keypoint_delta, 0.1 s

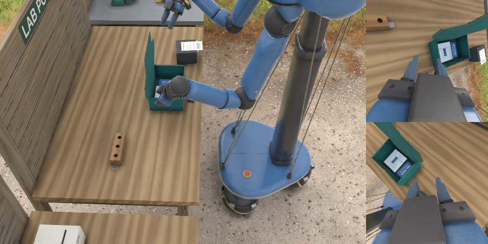R -111 1126 1673, -44 74 -51, -74 3 68, 44. L -120 1143 1154, -37 78 50, 44 -33 84, 44. Base. Camera 1346, -2 75 67, 100 2 0

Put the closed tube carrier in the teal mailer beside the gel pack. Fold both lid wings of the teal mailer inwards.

R464503474526481476509479452 L475497506529491515492477539 B500500500
